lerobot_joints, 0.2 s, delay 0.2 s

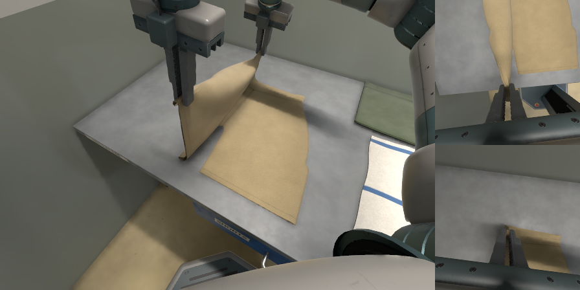R joints 101 41 -93 83 -100 88 -94, 756 -338 928, 28 -15 -95, -69 -72 -9, 8. L joints 111 10 -80 109 111 -100 57, 452 -32 1026, 6 7 -100, -70 -71 -9, 11. Torso joints 569. Base. Head -14 53. Camera 128 -19 1285, 58 -15 -80, -25 -97 0
{"right_j1.pos": 100.7, "right_j2.pos": 41.3, "right_j3.pos": -93.5, "right_j4.pos": 83.3, "right_j5.pos": -100.1, "right_j6.pos": 88.0, "right_j7.pos": -94.1, "right_grip.pos": 6, "left_j1.pos": 110.9, "left_j2.pos": 10.4, "left_j3.pos": -80.4, "left_j4.pos": 108.9, "left_j5.pos": 110.9, "left_j6.pos": -99.8, "left_j7.pos": 56.6, "left_grip.pos": 8, "t1.pos": 568.5, "forward.pos": 0.0, "left.pos": 0.0, "turn_left.pos": 0.0, "pan.pos": -14.2, "tilt.pos": 52.7}

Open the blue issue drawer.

{"right_j1.pos": 100.3, "right_j2.pos": 36.8, "right_j3.pos": -93.2, "right_j4.pos": 79.1, "right_j5.pos": -100.2, "right_j6.pos": 87.3, "right_j7.pos": -95.5, "right_grip.pos": 5, "left_j1.pos": 110.5, "left_j2.pos": 13.8, "left_j3.pos": -80.5, "left_j4.pos": 110.0, "left_j5.pos": 110.3, "left_j6.pos": -100.3, "left_j7.pos": 55.7, "left_grip.pos": 6, "t1.pos": 568.5, "forward.pos": -10.2, "left.pos": -9.6, "turn_left.pos": -1.3, "pan.pos": -14.1, "tilt.pos": 52.6}
